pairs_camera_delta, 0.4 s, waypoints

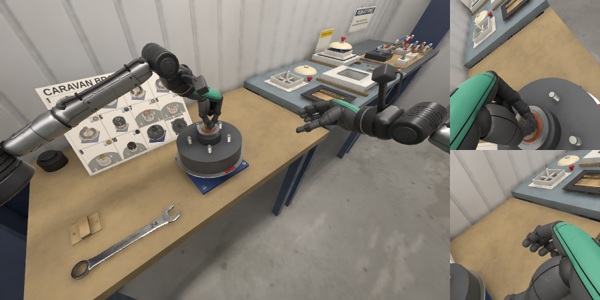R 220 -83 489, -75 21 62, 39 -63 67, 75, tips 15 2 125, 21 91 125, 4 92 126, -12 92 122, -28 93 108. L -40 -79 522, 1 72 69, -72 49 -50, 0, tips 18 -38 124, 18 -46 123, 6 -43 71, -10 -40 63, -21 -39 57. Base. Head 0 36. Camera 485, 0 -73 -69

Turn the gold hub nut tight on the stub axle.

R: position x=-2 y=-1 z=+3 rotation rx=-0.2 ry=+0.1 rz=-0.1 thumb thumb_x=+0 thumb_y=+0 thumb_z=+0 index index_x=+0 index_y=+0 index_z=+0 middle middle_x=+0 middle_y=+0 middle_z=+0 ring ring_x=+0 ring_y=+0 ring_z=+0 little little_x=+0 little_y=+0 little_z=+0 | L: position x=-11 y=-3 z=+9 rotation rx=+0.2 ry=+11.9 rz=+12.1 thumb thumb_x=+4 thumb_y=-42 thumb_z=-25 index index_x=+7 index_y=+31 index_z=-24 middle middle_x=+0 middle_y=+0 middle_z=-5 ring ring_x=+0 ring_y=+0 ring_z=-3 little little_x=+1 little_y=-1 little_z=-3 | base forward=+0 left=+0 turn_left=+0.0
